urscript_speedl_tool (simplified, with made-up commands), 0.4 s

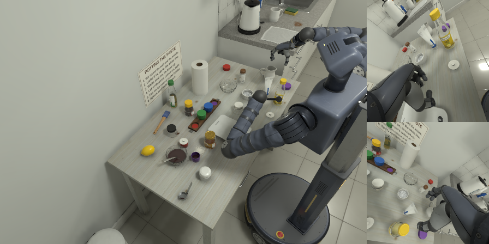R 501 896 1284, 0 100 0, -70 0 71, 70, tips 15 4 125, 24 89 126, 6 89 125, -10 40 66, -21 39 60. L 356 1091 1077, 0 100 -1, -15 -1 -99, 15, tips 17 -26 106, 17 -68 108, 6 -44 74, -10 -41 66, -21 -39 59. Base. Camera 1957, -5 73 68, 100 7 0

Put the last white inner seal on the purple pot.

right: speedl(in_tool([0.000, 0.000, 0.000, 0.00, 0.00, 0.00]), a=5)
right: rq_move(68)
right: set_thumb([0.000, 0.000, 0.000])
right: set_index([0.000, 0.000, 0.000])
right: set_middle([0.000, 0.000, 0.000])
right: set_ring([0.000, 0.000, 0.000])
right: set_little([0.000, 0.000, 0.000])
left: speedl(in_tool([0.167, -0.130, 0.061, 0.02, 0.00, 0.48]), a=5)
left: rq_move(214)
left: set_thumb([0.000, 0.000, 0.000])
left: set_index([0.000, 0.000, 0.000])
left: set_middle([0.000, 0.000, 0.000])
left: set_ring([0.000, 0.000, 0.000])
left: set_little([0.000, 0.000, 0.000])
set_base([0.000, 0.000, 0.000])
